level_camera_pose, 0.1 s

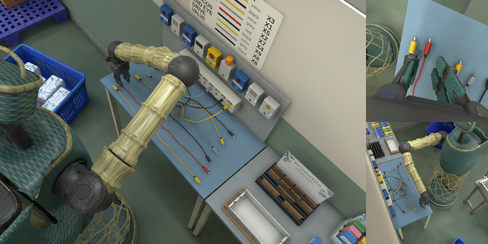R -239 1361 1012, 0 100 1, 74 -1 68, 32. Base. Camera 2272, 5 87 49, 100 -6 0
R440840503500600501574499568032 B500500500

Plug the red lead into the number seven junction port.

R440845503500600501574499568024
